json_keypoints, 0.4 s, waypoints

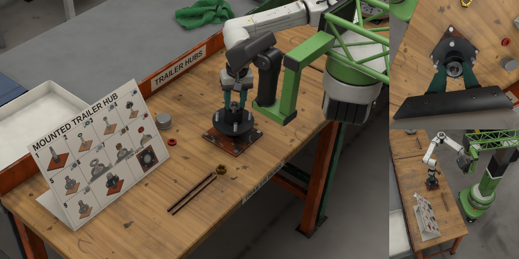R 705 -18 143, 0 1 -100, 62 79 1, 39. Base. Camera -146 1054 1280, 51 -53 -68, -72 -69 0
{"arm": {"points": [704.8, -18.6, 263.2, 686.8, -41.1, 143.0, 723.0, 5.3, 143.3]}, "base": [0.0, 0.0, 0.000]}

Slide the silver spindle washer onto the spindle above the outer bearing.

{"arm": {"points": [705.1, -18.8, 257.3, 682.6, -47.2, 137.0, 728.0, 11.1, 137.5]}}
